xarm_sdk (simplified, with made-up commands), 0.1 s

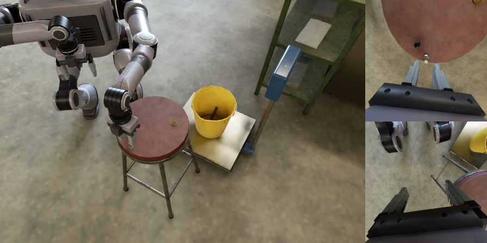R 340 29 710, 0 0 -100, 0 100 0, 94. L 622 190 651, 4 -2 -100, 59 80 1, 35. Camera 1127 318 1469, -55 7 -83, 14 99 -1
right.set_servo_cartesian([340.2, 28.8, 709.8, 180.0, 0.0, 180.0])
right.set_gripper_position(850)
left.set_servo_cartesian([621.9, 189.9, 651.4, 179.7, 2.6, 143.6])
left.set_gripper_position(318)

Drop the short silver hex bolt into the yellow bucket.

right.set_servo_cartesian([340.3, 28.8, 709.6, 180.0, 0.0, 180.0])
left.set_servo_cartesian([621.4, 189.7, 640.4, 179.7, 2.6, 143.6])
